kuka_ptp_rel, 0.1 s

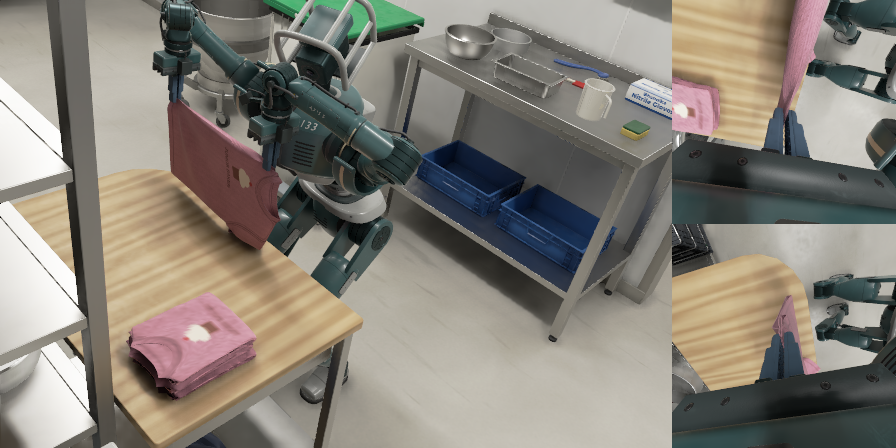R joints 144 50 -104 109 129 -104 -31, 344 -213 1075, 5 0 -100, -100 -1 -5, 4. L joints 135 44 -93 108 130 -105 -20, 336 168 1075, 3 0 -100, -100 -2 -3, 4. Torso joints 245. Base. Camera 1223 1178 1892, -61 -54 -58, -73 67 14

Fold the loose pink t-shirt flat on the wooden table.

R: PTP_REL {A1 -1.03, A2 -0.39, A3 -0.92, A4 -0.47, A5 -1.24, A6 1.19, A7 -0.83}
R: GRIP(1.9)
L: PTP_REL {A1 -1.33, A2 -0.14, A3 -0.56, A4 -0.44, A5 -1.56, A6 0.77, A7 -0.88}
L: GRIP(1.5)
